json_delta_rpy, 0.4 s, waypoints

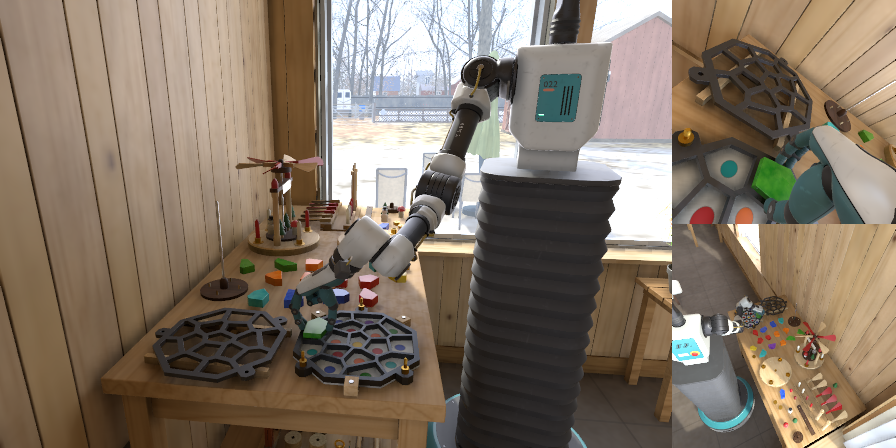R 514 -442 32, -2 0 -100, 10 -100 -1, 43, tips 15 15 125, 24 72 126, 7 75 126, -10 43 56, -22 41 51. Base. Camera 1229 -103 489, -89 -36 -29, -37 93 0

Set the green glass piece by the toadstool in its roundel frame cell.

{"arm": {"position": {"x": -7.6, "y": -7.3, "z": 16.8}, "rotation": {"roll": -0.2, "pitch": -0.7, "yaw": 0.0}, "grip": 0.69, "thumb": {"thumb_x": 0.0, "thumb_y": -8.8, "thumb_z": 0.0}, "index": {"index_x": 0.0, "index_y": 15.2, "index_z": 0.1}, "middle": {"middle_x": 0.0, "middle_y": 11.3, "middle_z": 0.0}, "ring": {"ring_x": 0.0, "ring_y": -1.0, "ring_z": 4.0}, "little": {"little_x": 0.5, "little_y": -1.6, "little_z": 4.6}}, "base": {"forward": -0.1, "left": 0.1, "turn_left": 0.0}}
